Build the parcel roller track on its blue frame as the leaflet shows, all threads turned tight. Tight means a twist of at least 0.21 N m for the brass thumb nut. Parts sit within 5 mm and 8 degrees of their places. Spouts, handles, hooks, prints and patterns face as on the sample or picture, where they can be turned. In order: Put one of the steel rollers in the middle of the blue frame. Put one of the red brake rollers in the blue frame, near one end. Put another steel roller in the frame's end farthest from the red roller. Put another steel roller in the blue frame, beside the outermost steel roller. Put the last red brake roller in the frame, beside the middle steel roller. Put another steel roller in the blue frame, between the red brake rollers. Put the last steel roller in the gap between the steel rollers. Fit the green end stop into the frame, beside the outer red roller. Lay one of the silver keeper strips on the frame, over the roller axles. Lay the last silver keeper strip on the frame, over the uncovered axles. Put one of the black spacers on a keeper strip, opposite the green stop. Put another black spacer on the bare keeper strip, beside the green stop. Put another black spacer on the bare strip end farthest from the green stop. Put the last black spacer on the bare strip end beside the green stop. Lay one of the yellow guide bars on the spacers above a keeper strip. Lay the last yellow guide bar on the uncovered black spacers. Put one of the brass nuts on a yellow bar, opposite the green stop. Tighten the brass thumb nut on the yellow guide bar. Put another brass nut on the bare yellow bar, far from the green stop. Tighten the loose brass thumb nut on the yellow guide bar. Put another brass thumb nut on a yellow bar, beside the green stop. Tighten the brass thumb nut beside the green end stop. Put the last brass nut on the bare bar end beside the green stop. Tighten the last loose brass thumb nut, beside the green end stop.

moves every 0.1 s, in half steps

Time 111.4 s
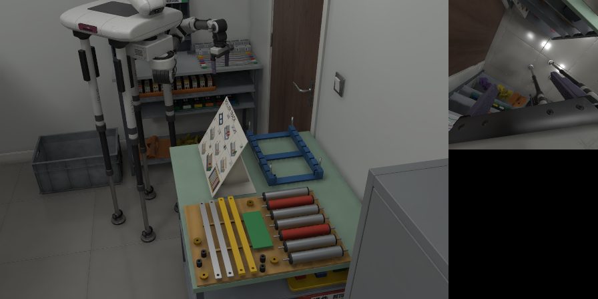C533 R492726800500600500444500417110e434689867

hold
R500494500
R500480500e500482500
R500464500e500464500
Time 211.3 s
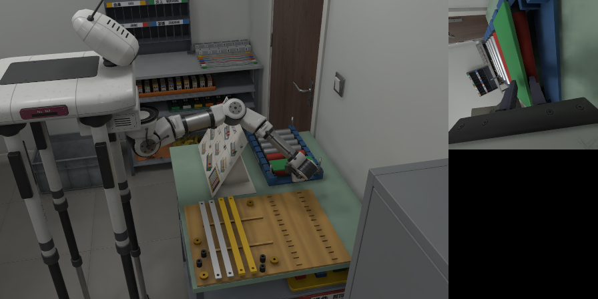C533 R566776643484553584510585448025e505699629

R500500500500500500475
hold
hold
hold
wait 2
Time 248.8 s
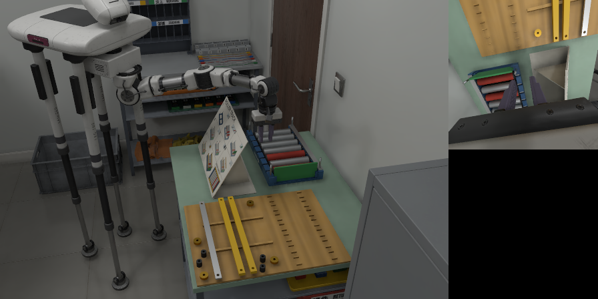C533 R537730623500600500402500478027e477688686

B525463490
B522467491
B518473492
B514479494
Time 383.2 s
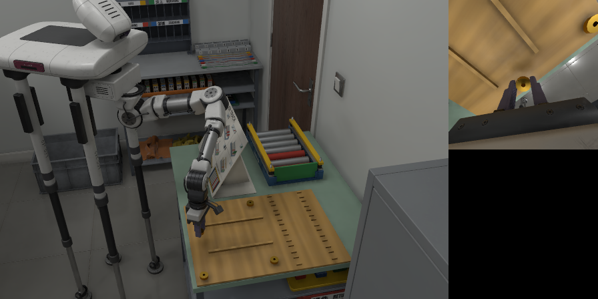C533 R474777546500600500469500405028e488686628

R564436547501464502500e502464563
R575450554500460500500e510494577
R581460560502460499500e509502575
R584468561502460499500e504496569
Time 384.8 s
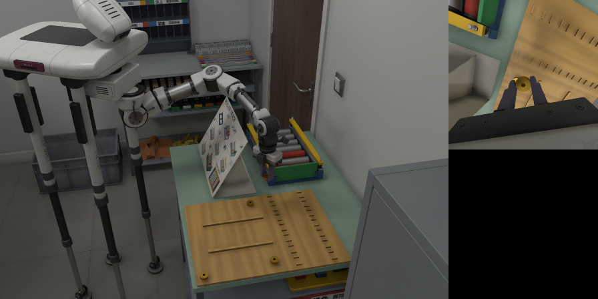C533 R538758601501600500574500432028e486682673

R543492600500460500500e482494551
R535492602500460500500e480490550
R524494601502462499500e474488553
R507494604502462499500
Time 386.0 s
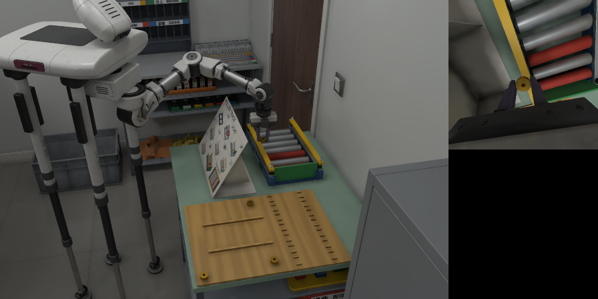C533 R538755667500600501599499512028e462682712

R481498606500460500500e448494542
R479498607501462502500e448494538
R479500607501462502500e450494534
R479498607500460500500e451494531
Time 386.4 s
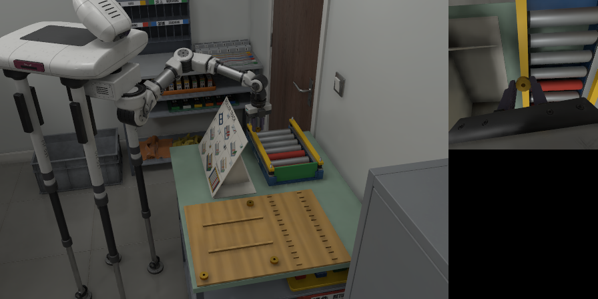C533 R534755689500600501592500539028e451681720

R481498606502460499500e454496528
R481498606502460499500e458498523
R482500608500460500500e461500521
R481500606500462500500e465502519
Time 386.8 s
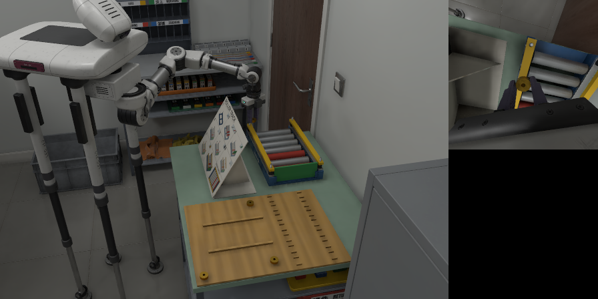C533 R531754709500600501579499561028e442680726

R480500600500464500500e470504516
R484500579501470502500e478504510
R490500556501480502500e487502505
R497500527502490499500
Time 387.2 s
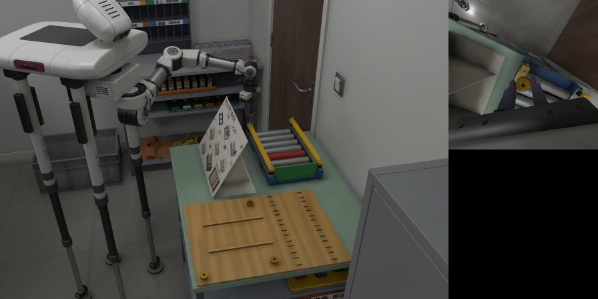C533 R527754726499600501564500577028e438681728

hold
R500498500
hold
R499502498
R500512500
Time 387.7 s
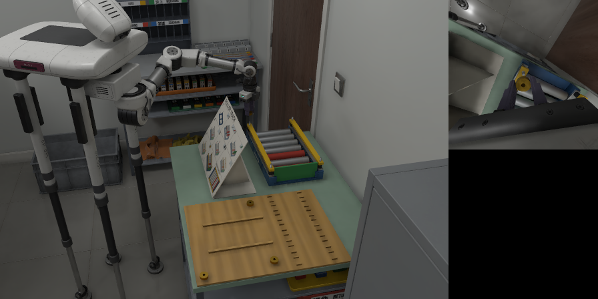C533 R527754727500600502563499578028e437681728

R500524500
R502534499
R502540499
R502536499
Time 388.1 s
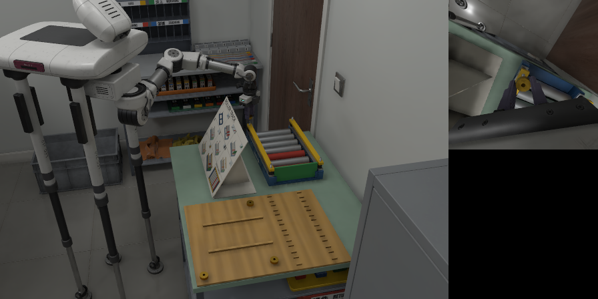C533 R527761727500600501563499578028e438684729

R500526500
R500516500
R500508500
R500504500
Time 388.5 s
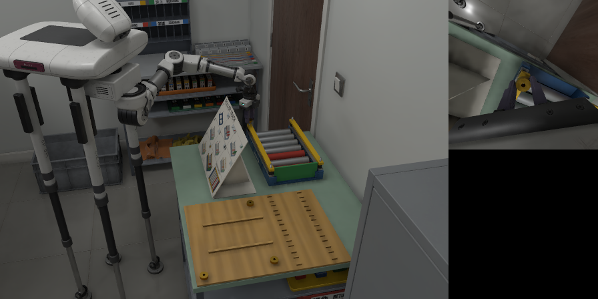C533 R527765727500600502563499578028e438687730

hold
hold
R500498500
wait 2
R500502500
R500504500
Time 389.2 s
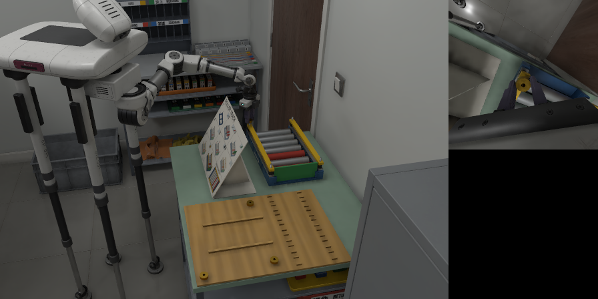C533 R527765727500600502563499578028e438687730

R500508500
R500510500
R500510500
R500506500498508501500e502500499
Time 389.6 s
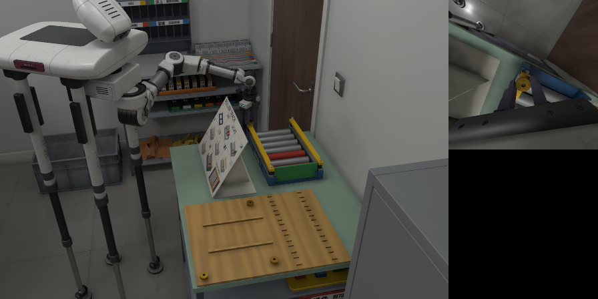C533 R527767727500600501563499578028e438688730

R500504500498544501500e500502500
R500502500500582500500
R500502500500604500500
R502502499500610500500e500516504
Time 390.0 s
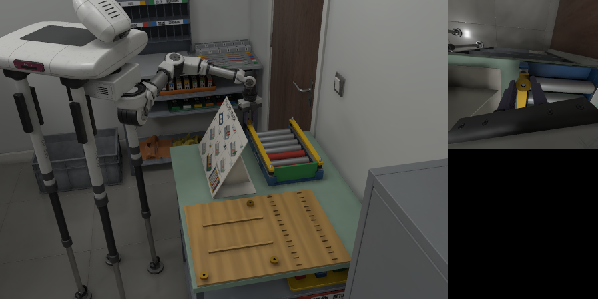C533 R527767727500600501592500539028e438690730

R502502499500610500500
R502502499500610500500
R502502499500608500500e497514504
R501500497500608500500
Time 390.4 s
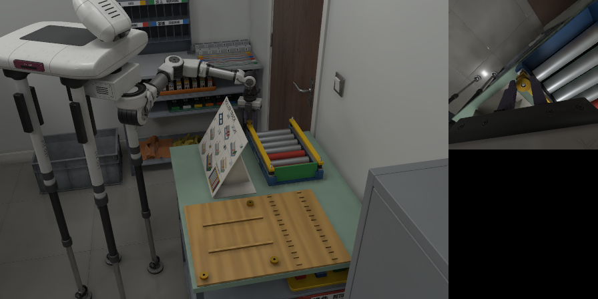C533 R528767727500600501596500472028e438693731

R501500497500610500500e499514503
R501500497500610500500e501512502
R499500498500610500500
R499500498500610500500e499512503
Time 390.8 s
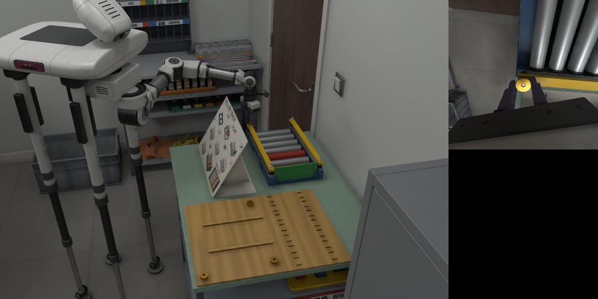C533 R528767727500600501549500413028e437696732

R499500498500610500500
R499500498500610500500e503508501
R499500498500608500500
R499500498501608502500e500506500
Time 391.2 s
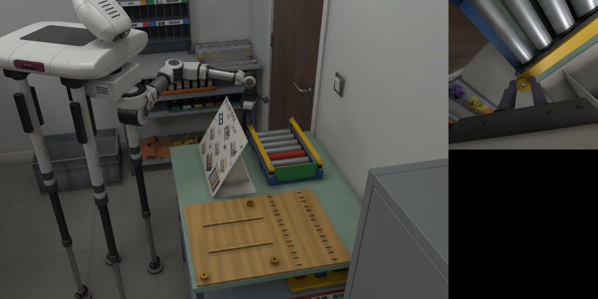C533 R528767727500600500464500407028e437698732

R499500498501610502500
R499500498500610500500e498506501
R499500498500610500500
R499500498500610500500e498506501
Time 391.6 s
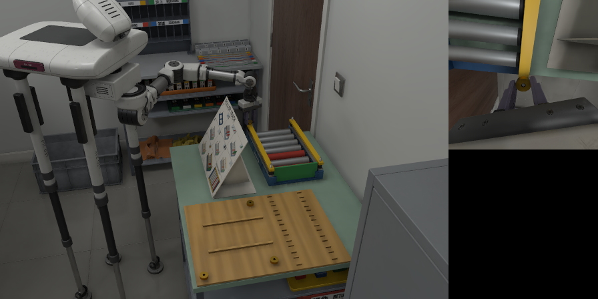C533 R528767726499600500409500459028e437700732

R497500499500610500500
R497500499498608501500e498506501
R497500499498608501500
R497502499500610500500e498502501
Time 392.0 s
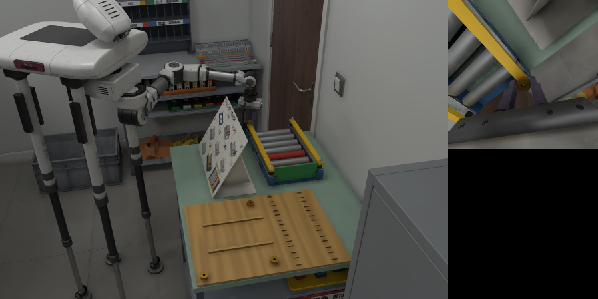C533 R527767726499600500406499534028e437701733

R497502499500610500500
R498500501500610500500e498502501
R500500500500610500500
R500500500500602500500
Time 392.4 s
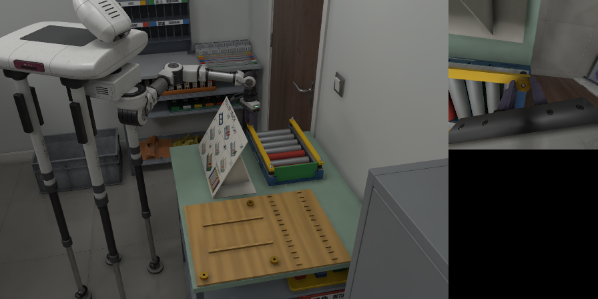C533 R527768727500600501458499591028e437702733

R500500500500566500500e500500500
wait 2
R500500500500500500500
hold
R500502500500500500512
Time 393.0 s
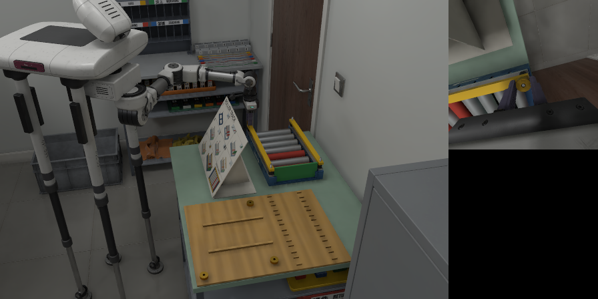C533 R527768727500600501486499599028e437702733

hold
hold
hold
R500500500500494500500
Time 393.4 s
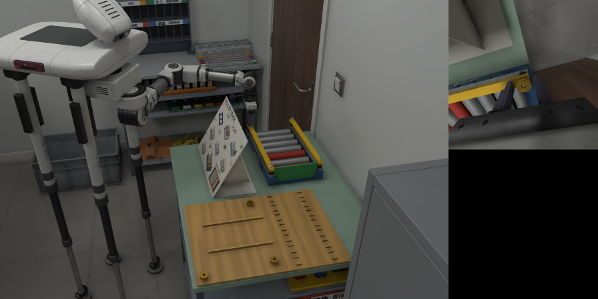C533 R527768727500600501486499599040e437702733

R500498500500456500500
R500498500500414500500
R502500499500392500500e502496499
R502500499500388500500
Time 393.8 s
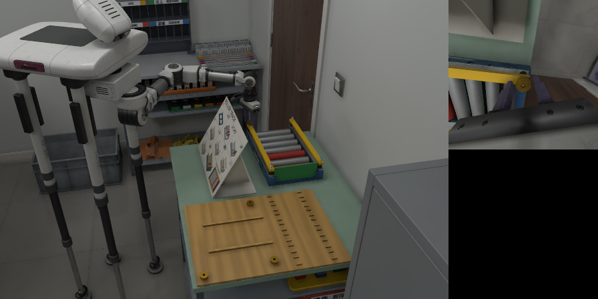C533 R527768727499600501448499586040e437702733

R500500500500388500500e504486498
R500500500500388500500
R500498500500388500500
R502500499500388500500e504492498
